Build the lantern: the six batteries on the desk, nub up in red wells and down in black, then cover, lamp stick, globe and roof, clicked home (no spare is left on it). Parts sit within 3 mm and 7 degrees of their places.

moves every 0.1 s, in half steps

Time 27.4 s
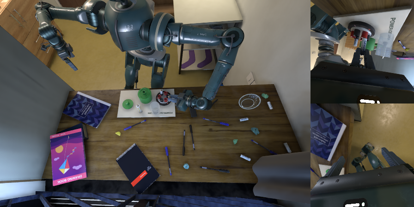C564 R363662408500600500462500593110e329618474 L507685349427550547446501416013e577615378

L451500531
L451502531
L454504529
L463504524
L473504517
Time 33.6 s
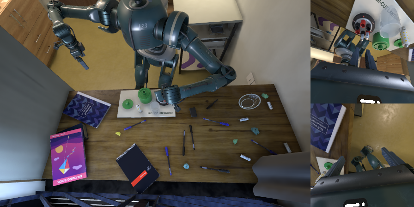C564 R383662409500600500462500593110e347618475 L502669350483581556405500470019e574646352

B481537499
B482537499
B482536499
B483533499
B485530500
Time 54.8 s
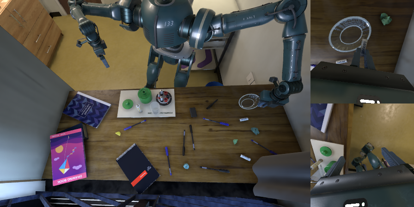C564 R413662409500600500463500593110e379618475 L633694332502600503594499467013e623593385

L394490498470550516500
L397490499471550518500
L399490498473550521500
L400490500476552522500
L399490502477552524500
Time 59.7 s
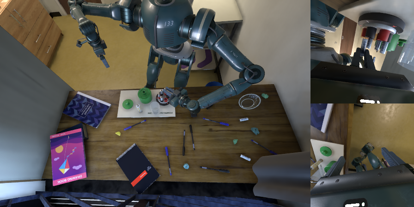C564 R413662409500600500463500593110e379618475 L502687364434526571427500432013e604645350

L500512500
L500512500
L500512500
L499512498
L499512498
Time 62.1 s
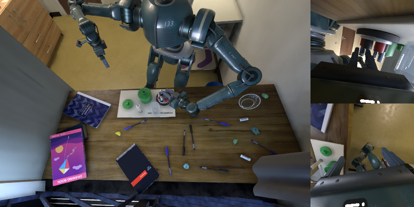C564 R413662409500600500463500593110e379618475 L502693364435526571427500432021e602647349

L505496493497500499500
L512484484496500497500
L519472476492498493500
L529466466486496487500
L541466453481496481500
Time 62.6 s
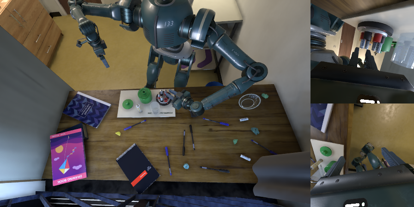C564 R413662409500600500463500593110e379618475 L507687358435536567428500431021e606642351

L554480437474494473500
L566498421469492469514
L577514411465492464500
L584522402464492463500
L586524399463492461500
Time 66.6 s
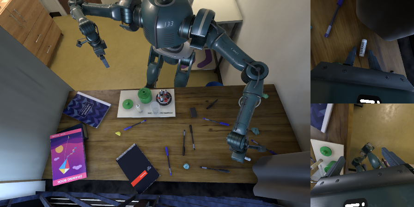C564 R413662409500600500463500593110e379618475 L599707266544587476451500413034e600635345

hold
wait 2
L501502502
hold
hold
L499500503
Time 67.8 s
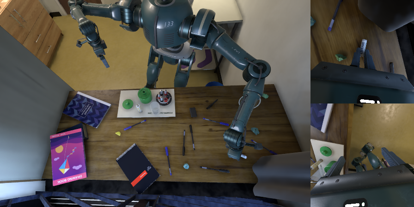C564 R413662409500600500463500593110e379618475 L592703269540589477449500414013e602633347

L426450549516510525500
L420438554522514532500e521474514
L421430563527516538500e522472515
L417428570532518542500
L410444582537520544500
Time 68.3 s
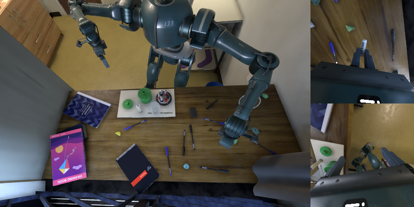C564 R413662409500600500463500593110e379618475 L572688284510599492439500421013e608627351

L404462591539520543500
L398480598539520543500
L396490602540520540500
L395496604542520539500
L393496605543520538500e483508484
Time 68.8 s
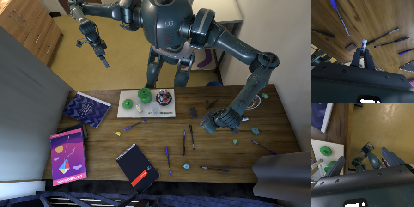C564 R413662409500600500463500593110e379618475 L549682307479595522427500432013e609629351

L393494605545520537500
L397492604546520534500
L401494603547518532500
L409498597545518528500
L425508584538514525500
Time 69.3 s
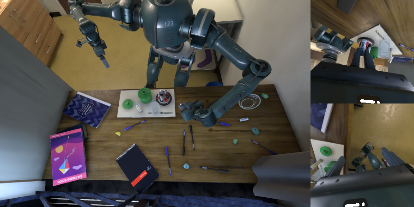C564 R413662409500600500463500593110e379618475 L521681335461566564415501448013e601634346

L444518569531512520500
L466522546520508512500
L483518527512504505500e485510492
L492512511505502502500
hold
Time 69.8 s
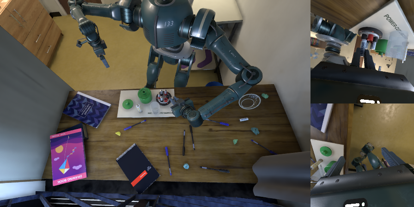C564 R413662409500600500463500593110e379618475 L512685346460551577411500454013e596640343

L498502501
hold
hold
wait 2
L498500505
L493500513501500502500
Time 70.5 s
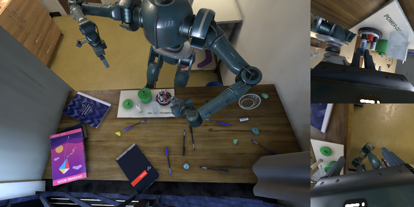C564 R413662409500600500463500593110e379618475 L512685347460551577411500454013e596640343

L484502529
L476504545
L474506548
L477506542
L486506525
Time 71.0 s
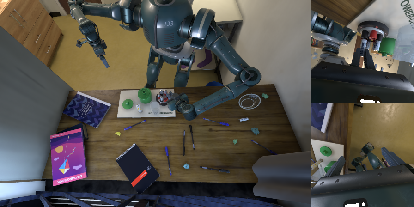C564 R413662409500600500463500593110e379618475 L507686357460550577411500454013e595641343

L493504513
hold
hold
hold
L500502500
L500506500
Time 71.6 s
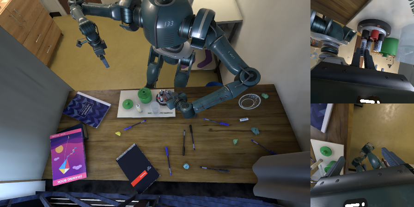C564 R413662409500600500463500593110e379618475 L506687358460550577411500454013e595642343

L500510500
L500512500
L500512500
L500512500
L500512500
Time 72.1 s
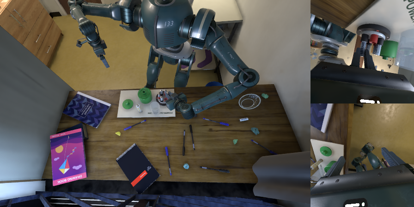C564 R413662409500600500463500593110e379618475 L506690358460550577411500454013e595643343

L500510500
L500510500
L500512500
L500512500
L500510500
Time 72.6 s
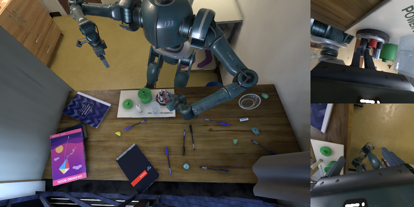C564 R413662409500600500463500593110e379618475 L506693358460550577411500454013e594644343

L500506500
hold
hold
L500500500500500500500
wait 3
L500500500500500500510
L500500500500500500508
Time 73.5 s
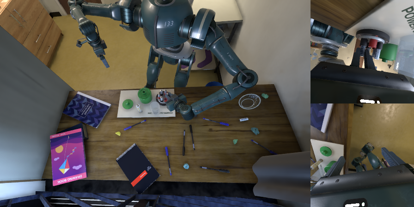C564 R413662409500600500463500593110e379618475 L506693358460549577411500454018e594644344

hold
hold
L499500498
L503502496
L504498491497500499500
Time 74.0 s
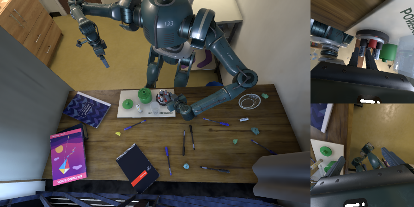C564 R413662409500600500463500593110e379618475 L506693358460550577411500454021e594644343

L509486484496504497500
L519470476494510497500
L532462471488518495500
L550462466480526493500
L574474465473534492500
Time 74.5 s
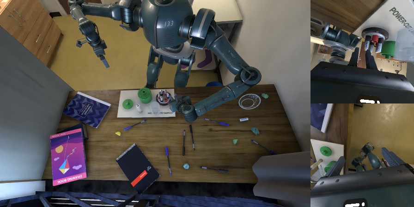C564 R413662409500600500463500593110e379618475 L514685351474560576405499468021e595640343

L595490465467540490514
L607504467464544492500
L612512467461548496500
L613514464461550499500e548474531
L612514462461550503500e556476540
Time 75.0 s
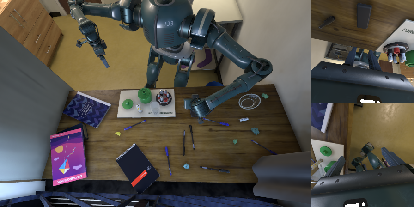C564 R413662409500600500463500593110e379618475 L542687342504583555400499508035e604633348

L607512463462548505500e561478549
L605512464462548509500
L603510463463548511500
L603510463465548515500
L600510462465548519500
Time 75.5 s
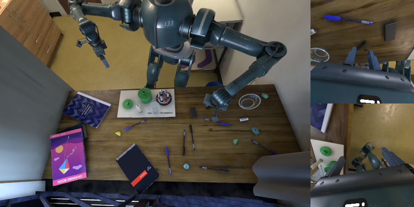C564 R413662409500600500463500593110e379618475 L569690332511597521413499549035e621628364

L598510463467548523500
L597508466469548523500e554482607
L596508467471548527500
L593506466473548530500
L594506467476548531500
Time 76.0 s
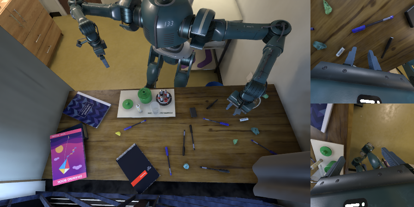C564 R413662409500600500463500593110e379618475 L594692323489599493441499580035e633623391

L594506467480550534500
L593508470482548535500e505516527
L586514474484544534500
L566524480488540532500
L543536488491534525500
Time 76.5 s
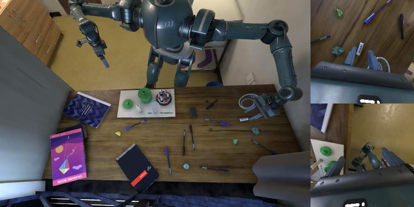C564 R413662409500600500463500593110e379619475 L615696317457590490476499597035e634626396

L526540493493524517500
L510534497497516511500
L502524499498510505500
L500514500
hold
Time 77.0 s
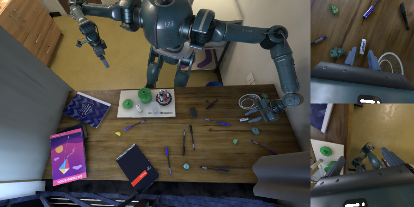C564 R413662409500600500463500593110e379619475 L618702316450586493486500599035e632628389

hold
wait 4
L498502501
L498506501
L496512502
L496516500500498500500
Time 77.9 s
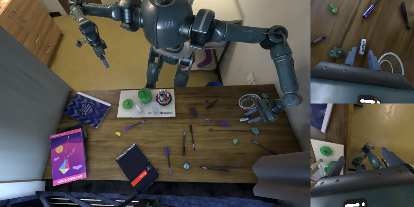C564 R413662409500600500463500593110e379619475 L617704317451587493486500599035e632628389

L496518500
L497516499
L499510498
L500506500
hold
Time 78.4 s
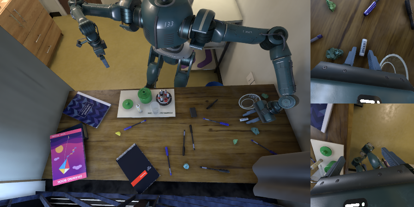C564 R413662409500600500463500593110e379619475 L617707316451587493485500599035e632628388

hold
L500500500500500500465
hold
hold
hold
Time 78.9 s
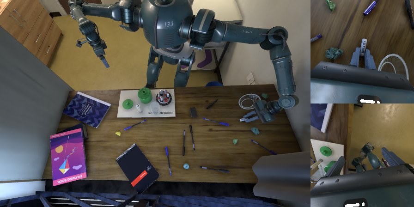C564 R413662409500600500463500593110e379619475 L617707316451587493485500599014e632628388

hold
hold
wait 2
L500496500
L500492500
L500478500501498497500
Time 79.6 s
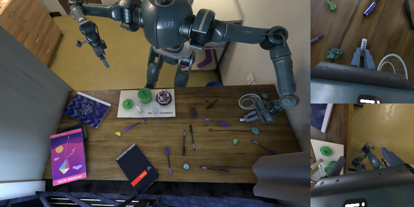C564 R413662409500600500463500593110e379619475 L617706316451587493485500599013e632628388

L497464499502494495500
L487452500503484489500
L473450501504476482500
L451458502506468474500
L429470504511462469500
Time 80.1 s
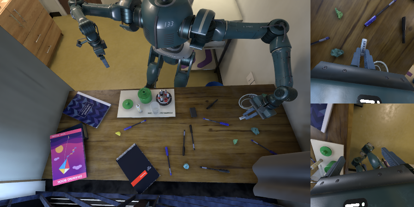C564 R413662409500600500463500593110e379619475 L609695317467594488466500594013e634625395

L414482505514456467500e497488481
L409488508518454465500e491500457
L408488511521452468500
L410490514524452469500
L411488516525452471500
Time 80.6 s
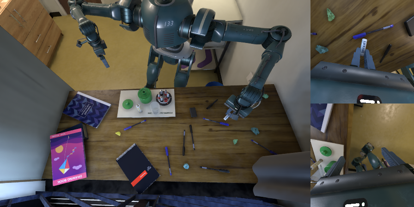C564 R413662409500600500463500593110e379618475 L586691320499600499431500573013e630624383

L409488517529452473500
L408488520531452477500
L408488523532452478500
L405486526533452482500
L403484527536452483500
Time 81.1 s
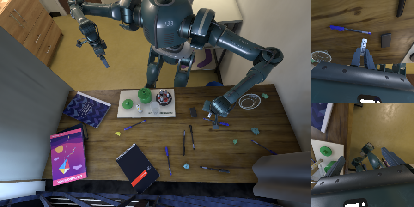C564 R413662409500600500463500593110e379618475 L562688325512595530407499538013e615629358

L402484528536452487500
L400484529538452491500
L398484530538452495500e440510455
L398484530539452497500
L395482529537452501500
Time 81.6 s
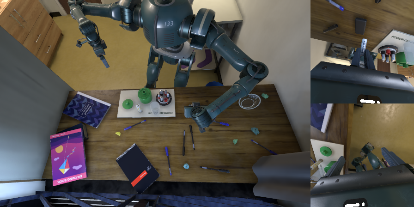C564 R413662409500600500463500593110e379618475 L535684333497577563400500496013e598633344

L391484529538452502500
L392486531535454506500
L399490532534458509500
L417502531528464510500
L437516530521470509500e496520502
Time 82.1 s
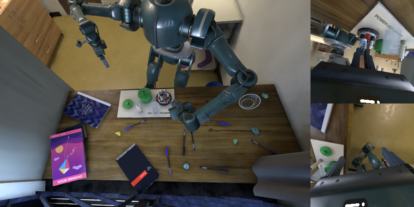C564 R413662409500600500463500593110e379618475 L510682341468555577408501461013e590640340

L463520524513480507500
L482518517507488505500
L494510510
L498506505501498502500
hold
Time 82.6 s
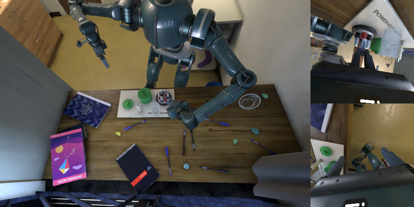C564 R413662409500600500463500593110e379618475 L506685344460550577411500454013e591642341

hold
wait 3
L497500504
L494500510
L489500522
L483502532
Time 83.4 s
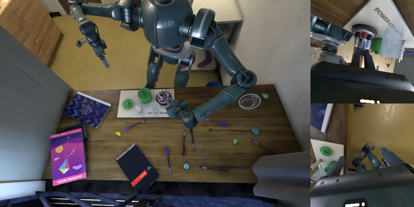C564 R413662409500600500463500593110e379618475 L505685346460550577411500454013e591642341

L483504532
L486506528
L492506518
L496504509
hold
